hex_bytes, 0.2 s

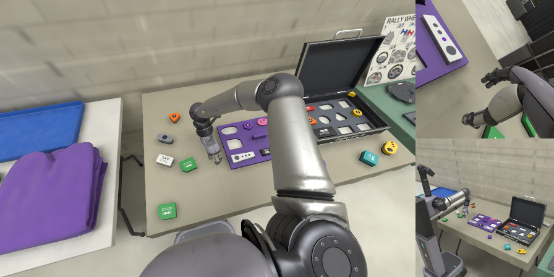R 23 605 307, 0 100 0, 46 0 -89, 61, tips 12 2 104, 20 76 105, 5 76 105, -8 33 55. Base. Head -14 57. Camera 663, 0 84 54, 100 0 0

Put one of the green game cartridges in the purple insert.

8008008008008008003DF8008008008008008008008008008008008007F5A977FE800800
